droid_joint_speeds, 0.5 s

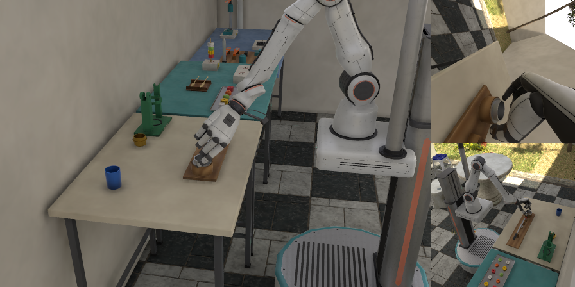R joints -13 17 133 -55 -37 -8, 575 217 70, 63 0 -78, 1 100 1, 48, tips 22 19 177, 22 114 178, 9 62 105, -14 57 94, -30 55 85. Torso joints 505. Camera 217 1663 875, 19 -87 -45, -98 -20 -1

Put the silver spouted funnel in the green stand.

[0.00, 0.01, 0.00, 0.02, 0.00, -0.02, 0.69, 0.000, 0.011, 0.000, 0.000, -0.008, 0.000, 0.000, 0.000, 0.000, 0.000, 0.000, 0.000, 0.000, 0.000, 0.000, 0.000]
